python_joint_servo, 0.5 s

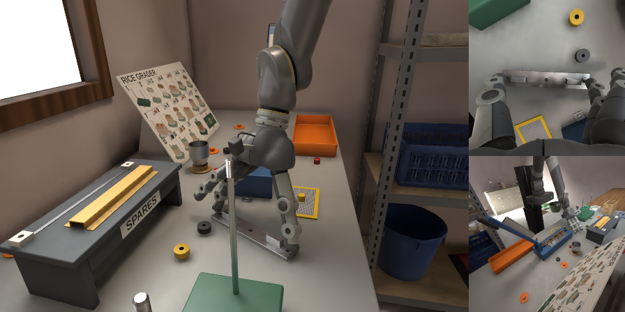R joints 32 38 14 126 39 17 -29, 510 -57 34, 20 27 -94, 79 -61 0, 152, tips 0 -92 176, 30 119 162, 0 89 178, -30 119 162. Torso joints 787. Base. Camera 482 397 356, 11 -91 -39, -99 -11 -4
arm.servo_j([0.552, 0.659, 0.251, 2.205, 0.681, 0.304, -0.512])
arm.gripper.move(0.152)
arm.move_thumb(0.000, -0.092, 0.176)
arm.move_index(0.030, 0.119, 0.162)
arm.move_middle(0.000, 0.089, 0.178)
arm.move_ring(-0.030, 0.119, 0.162)
torso.move(0.787)
base.move(0.000, 0.000, 0.000)

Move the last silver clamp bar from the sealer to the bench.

arm.servo_j([0.487, 0.565, 0.185, 2.223, 0.633, 0.380, -0.444])
arm.move_thumb(0.000, -0.093, 0.176)
arm.move_index(0.030, 0.124, 0.157)
arm.move_ring(-0.030, 0.124, 0.157)
